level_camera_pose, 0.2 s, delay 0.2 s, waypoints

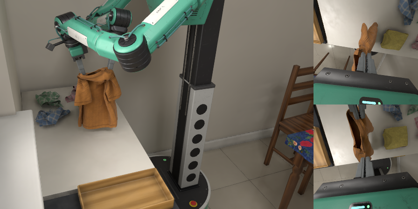R -167 500 1211, -20 98 -8, -39 -1 92, 2. L -278 515 1170, 21 98 8, -38 1 93, 3. Base. Camera 1633, 3 49 87, 100 -7 0
R458625553480598492461499592002 L430629542521598508462501593003 B500500500

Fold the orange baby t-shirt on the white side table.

R458625553480598493463499593002 L430629543521598507462501593002
